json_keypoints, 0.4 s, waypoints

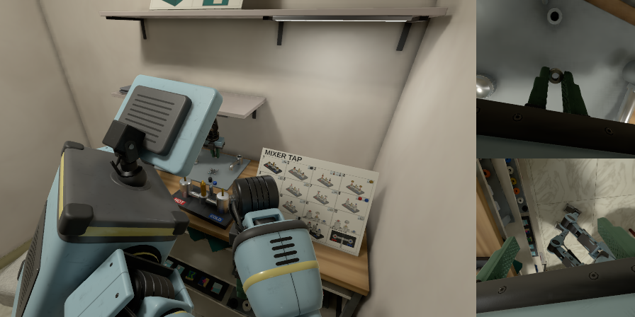R 299 -301 218, 0 0 -100, -77 -63 0, 110. L 611 446 56, 17 14 -97, 66 -76 0, 19. Base. Camera 99 -544 687, 48 72 -51, 83 -55 1
{"right": {"points": [299.6, -301.1, 337.8, 349.7, -260.1, 217.7, 249.0, -342.3, 218.0]}, "left": {"points": [590.3, 429.0, 173.1, 623.3, 431.7, 56.2, 598.0, 460.9, 56.1]}, "base": [0.0, 0.0, 0.000]}

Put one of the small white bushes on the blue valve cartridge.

{"right": {"points": [299.2, -301.4, 337.8, 349.4, -260.3, 217.7, 248.7, -342.5, 217.9]}, "left": {"points": [523.5, 293.6, 191.3, 554.2, 297.2, 74.1, 531.3, 323.6, 74.1]}}
